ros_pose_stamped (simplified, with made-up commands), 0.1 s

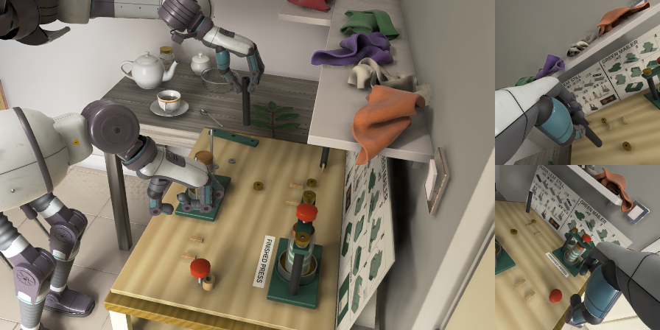R 687 -276 231, 2 1 -100, 93 37 2, 29, tips 24 24 134, 25 92 135, 8 54 93. L 694 160 315, 28 5 -96, -94 -17 -28, 11, tips 22 -40 153, 33 -73 154, 9 -71 154. Base. Camera 936 -907 841, -16 80 -58, 97 24 6
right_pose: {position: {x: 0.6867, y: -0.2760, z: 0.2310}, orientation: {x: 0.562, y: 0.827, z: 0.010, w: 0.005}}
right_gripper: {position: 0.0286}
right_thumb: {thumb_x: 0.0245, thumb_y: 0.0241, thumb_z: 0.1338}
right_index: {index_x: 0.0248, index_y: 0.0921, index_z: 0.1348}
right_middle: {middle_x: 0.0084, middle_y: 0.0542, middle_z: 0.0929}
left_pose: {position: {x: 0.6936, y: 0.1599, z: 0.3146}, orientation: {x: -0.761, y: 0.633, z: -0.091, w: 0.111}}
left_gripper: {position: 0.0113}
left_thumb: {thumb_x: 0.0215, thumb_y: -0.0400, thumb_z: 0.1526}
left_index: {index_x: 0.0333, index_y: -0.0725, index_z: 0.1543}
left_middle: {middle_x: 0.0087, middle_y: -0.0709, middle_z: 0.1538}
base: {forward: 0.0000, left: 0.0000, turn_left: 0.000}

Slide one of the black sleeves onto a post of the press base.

right_pose: {position: {x: 0.6869, y: -0.2759, z: 0.2306}, orientation: {x: 0.562, y: 0.827, z: 0.010, w: 0.005}}
right_thumb: {thumb_x: 0.0244, thumb_y: 0.0242, thumb_z: 0.1339}
right_index: {index_x: 0.0248, index_y: 0.0921, index_z: 0.1347}
right_middle: {middle_x: 0.0084, middle_y: 0.0542, middle_z: 0.0930}
left_pose: {position: {x: 0.6546, y: 0.1289, z: 0.3267}, orientation: {x: -0.765, y: 0.629, z: -0.086, w: 0.109}}
left_gripper: {position: 0.0000}
left_thumb: {thumb_x: 0.0226, thumb_y: -0.0501, thumb_z: 0.1497}
left_index: {index_x: 0.0323, index_y: -0.0675, index_z: 0.1526}
left_middle: {middle_x: 0.0086, middle_y: -0.0674, middle_z: 0.1523}
base: {forward: -0.0001, left: 0.0000, turn_left: 0.000}
